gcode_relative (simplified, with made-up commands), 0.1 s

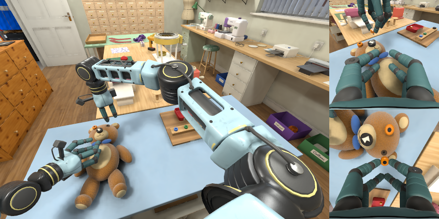R 609 -205 139, -2 -5 -100, 97 -25 0, 15, tips 19 -14 131, 19 17 132, -19 7 130, -19 -7 130. L 523 -85 117, 39 -85 -34, -91 -42 0, 19, tips 19 18 131, 19 -18 131, -19 -18 131, -19 19 131. Base. Head -44 39. Camera 116 -60 553, 55 -54 -64, -70 -72 0

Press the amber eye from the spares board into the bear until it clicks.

T1 G91 G1 X0.0 Y2.7 Z-5.9 A0.0 B0.0 C0.0 S0.3
T2 G91 G1 X0.0 Y0.0 Z0.0 A0.0 B0.0 C0.0 S19.9
